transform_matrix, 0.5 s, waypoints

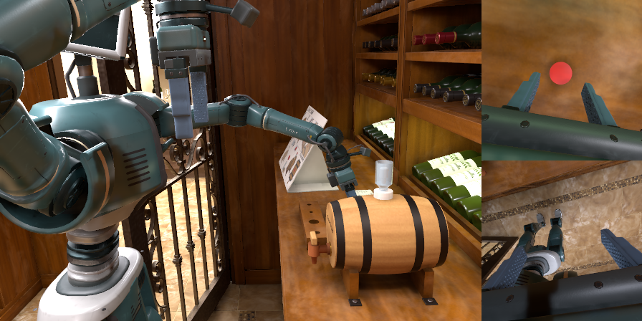R 286 -238 420, 0 0 -100, 0 -100 0, 110. L 622 326 63, 34 0 -94, 1 -100 1, 62. Base. Camera 398 -764 502, -9 96 -26, 100 8 -6
right matrix: 1.000 0.000 0.000 0.286 0.000 -1.000 0.000 -0.238 0.000 0.000 -1.000 0.420; gripper: 0.110
left matrix: 0.941 0.013 0.337 0.622 0.014 -1.000 -0.001 0.326 0.337 0.006 -0.941 0.063; gripper: 0.062
base: 0.000 0.000 0.000

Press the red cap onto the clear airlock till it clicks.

left matrix: 0.941 0.013 0.339 0.622 0.014 -1.000 0.000 0.330 0.339 0.005 -0.941 0.059
